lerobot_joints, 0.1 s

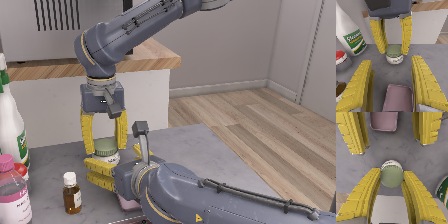R joints 75 -5 -104 43 112 -83 142, 693 59 46, 0 0 -100, 92 38 0, 52. L joints 26 35 -47 83 120 -25 111, 657 126 51, 57 -78 -27, -81 -59 0, 90. Camera 521 706 443, 3 -91 -42, -100 -5 3
{"right_j1.pos": 74.6, "right_j2.pos": -5.0, "right_j3.pos": -103.8, "right_j4.pos": 42.9, "right_j5.pos": 112.3, "right_j6.pos": -83.3, "right_j7.pos": 141.5, "right_grip.pos": 47, "left_j1.pos": 26.2, "left_j2.pos": 34.7, "left_j3.pos": -47.0, "left_j4.pos": 83.0, "left_j5.pos": 119.9, "left_j6.pos": -25.4, "left_j7.pos": 111.0, "left_grip.pos": 82}

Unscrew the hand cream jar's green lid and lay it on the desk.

{"right_j1.pos": 74.8, "right_j2.pos": -4.9, "right_j3.pos": -103.7, "right_j4.pos": 43.1, "right_j5.pos": 112.5, "right_j6.pos": -83.5, "right_j7.pos": 141.7, "right_grip.pos": 34, "left_j1.pos": 26.2, "left_j2.pos": 34.6, "left_j3.pos": -47.0, "left_j4.pos": 82.9, "left_j5.pos": 119.9, "left_j6.pos": -25.4, "left_j7.pos": 110.9, "left_grip.pos": 82}
